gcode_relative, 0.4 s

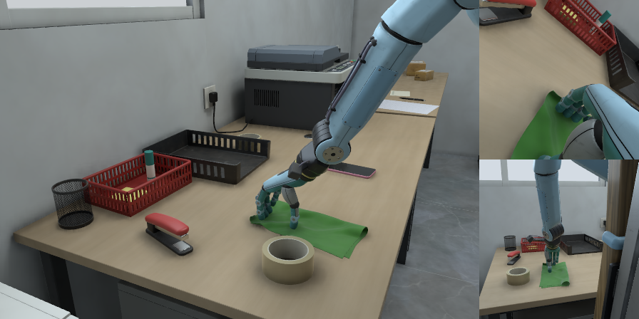R 749 198 16, 1 0 -100, 99 -14 1, 66, tips 16 7 125, 21 88 126, 4 88 125, -12 86 122, -27 87 110. Camera 422 1000 483, 44 -83 -35, -89 -46 -2

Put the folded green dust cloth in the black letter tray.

G91 G1 X25.8 Y-60.4 Z-0.7 A0.0 B0.1 C0.5 S50.4
M100 (thumb) 0.4 1.9 0.0
M100 (index) 0.0 -3.2 0.0
M100 (middle) 0.1 -5.1 -0.1
M100 (ring) 0.0 -6.1 0.0
M100 (little) -0.3 -6.3 0.8
